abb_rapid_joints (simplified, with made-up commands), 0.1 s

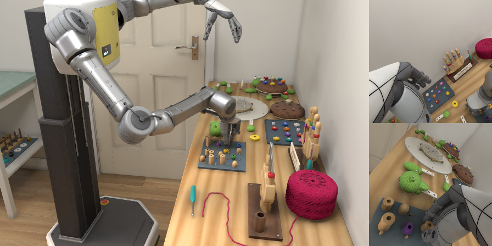R joints 39 22 -49 90 55 -62 -19, 612 9 37, 0 0 -100, 28 96 0, 11, tips 16 36 134, 26 64 136, 7 63 135, -11 43 69. L joints 85 54 -61 135 67 -99 95, 556 86 439, 0 0 -100, -100 0 0, 104, tips 9 10 133, 25 -112 135, 6 -113 135, -11 -113 131. Torso joints 816. Base. Camera 720 -1289 731, -20 88 -43, 98 22 0
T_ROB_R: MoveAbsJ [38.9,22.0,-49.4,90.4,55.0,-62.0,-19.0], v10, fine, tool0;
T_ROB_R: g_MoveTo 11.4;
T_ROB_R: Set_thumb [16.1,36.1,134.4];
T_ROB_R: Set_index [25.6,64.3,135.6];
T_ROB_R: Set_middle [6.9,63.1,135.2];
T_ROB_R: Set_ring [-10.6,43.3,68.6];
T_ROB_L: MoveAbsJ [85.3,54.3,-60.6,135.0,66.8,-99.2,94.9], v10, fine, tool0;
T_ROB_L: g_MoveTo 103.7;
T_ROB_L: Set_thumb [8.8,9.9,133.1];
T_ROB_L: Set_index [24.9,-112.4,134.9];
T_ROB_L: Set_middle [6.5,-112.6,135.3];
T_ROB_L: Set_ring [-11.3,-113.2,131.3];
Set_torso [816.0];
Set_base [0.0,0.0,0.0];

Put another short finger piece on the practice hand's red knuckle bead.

T_ROB_R: MoveAbsJ [40.1,23.4,-48.1,94.2,55.8,-64.9,-16.3], v200, fine, tool0;
T_ROB_R: g_MoveTo 0.0;
T_ROB_R: Set_thumb [16.8,46.7,131.5];
T_ROB_R: Set_index [24.8,57.7,133.4];
T_ROB_R: Set_middle [6.7,57.8,132.9];
T_ROB_R: Set_ring [-10.6,43.3,65.6];
Set_base [0.2,-0.1,0.0];
